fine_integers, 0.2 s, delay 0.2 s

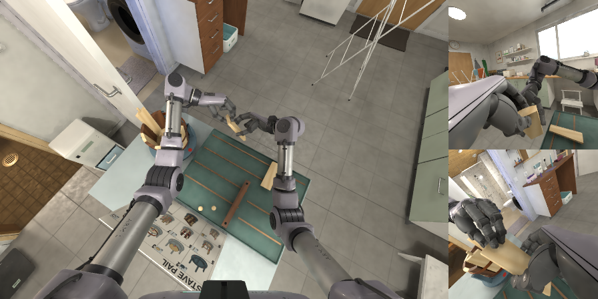R 553 -58 243, -26 84 -48, 96 16 -23, 43, tips 15 17 124, 23 76 125, 5 76 125, -12 43 56, -28 40 51. L 561 -19 302, -41 -53 -75, -28 85 -45, 10, tips 15 -34 124, 21 -59 125, 5 -59 125, -12 -43 56, -28 -40 51. Base. Head 0 69. Camera 216 0 856, 36 0 -93, 0 -100 0
55277,-5753,24314,-14818,-15226,-6102,4332,1497,1739,12439,2309,7582,12530,500,7560,12540,-1178,4298,5576,-2781,4043,5051,56082,-1867,30166,2244,-25434,7140,953,1456,-3425,12382,2146,-5856,12518,500,-5901,12457,-1176,-4266,5579,-2763,-3960,5107,0,0,0,13,11999

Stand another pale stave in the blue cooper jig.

55206,-5622,24295,-14813,-15226,-6097,2808,1637,3129,12240,2208,6875,12429,500,6956,12416,-1170,4306,5578,-2760,4051,5044,56029,-1734,30131,2281,-25443,7149,0,1663,-5112,11807,2046,-4906,12160,500,-5058,12065,-1155,-4197,5614,-2732,-3936,5116,204,-150,-89,22,12000
